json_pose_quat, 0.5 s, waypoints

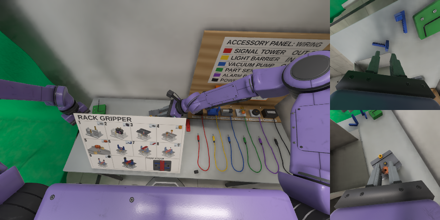R 479 29 940, 16 71 -68, 98 -22 -1, 22. L 405 392 932, -12 -17 -98, 83 -55 0, 31. Base. Head 1 58. Camera 119 1 1538, 54 1 -84, 3 -100 0
{"right": {"position": [0.479, 0.029, 0.940], "rotation": [0.251, -0.716, -0.573, -0.310], "gripper": 0.022}, "left": {"position": [0.405, 0.392, 0.932], "rotation": [0.049, 0.876, 0.471, -0.093], "gripper": 0.031}, "base": [0.000, 0.000, 0.000], "head": [0.026, 1.004]}

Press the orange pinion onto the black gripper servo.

{"right": {"position": [0.484, 0.060, 0.922], "rotation": [0.250, -0.715, -0.576, -0.308], "gripper": 0.000}, "left": {"position": [0.405, 0.393, 0.932]}, "base": [0.000, 0.000, 0.001]}
